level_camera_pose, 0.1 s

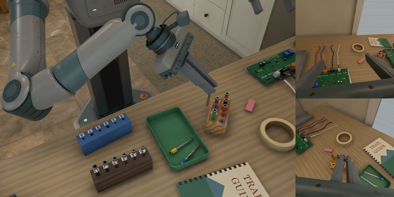R 143 488 505, 69 70 -17, -40 18 -90, 10. L 376 416 771, 23 54 -81, -90 -19 -39, 128. Camera 650, -3 72 69, 100 4 0
R536622376569570483460518410010 L594604443523554419410481461128

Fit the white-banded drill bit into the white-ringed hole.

R541624377571567477468501405000
